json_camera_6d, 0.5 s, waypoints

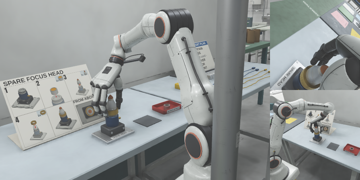R -103 80 1185, 5 95 30, -60 27 -75, 70, tips 21 21 176, 34 112 178, 9 112 178, -14 57 93, -30 55 85. Base. Camera 543, -5 -95 -30
{"arm": {"position": [-0.103, 0.080, 1.185], "rotation": [0.798, 0.144, -0.586, -0.601, 0.270, -0.752], "gripper": 0.070, "thumb": [0.021, 0.021, 0.176], "index": [0.034, 0.112, 0.178], "middle": [0.009, 0.112, 0.178], "ring": [-0.014, 0.057, 0.093], "little": [-0.030, 0.055, 0.085]}, "base": [0.000, 0.000, 0.000]}

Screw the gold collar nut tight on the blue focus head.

{"arm": {"position": [-0.102, 0.081, 1.185], "rotation": [0.792, 0.138, -0.595, -0.608, 0.268, -0.748], "gripper": 0.046, "thumb": [0.021, 0.034, 0.176], "index": [0.034, 0.099, 0.178], "middle": [0.009, 0.099, 0.178], "ring": [-0.014, 0.057, 0.093], "little": [-0.030, 0.056, 0.084]}, "base": [0.000, 0.000, 0.000]}
